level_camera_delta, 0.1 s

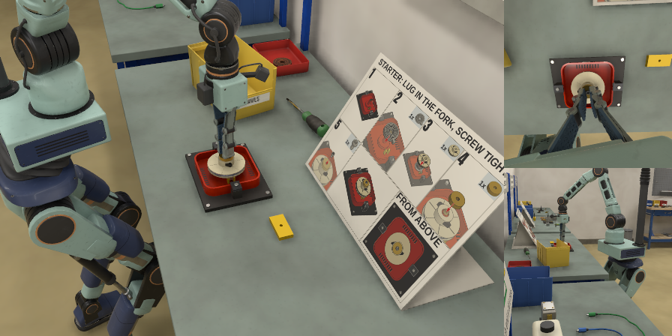R -56 644 864, 0 100 0, 52 0 -85, 9. Base. Camera 729, 0 63 78, 100 0 0

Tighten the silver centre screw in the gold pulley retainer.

R500500500500500500515 B500500500
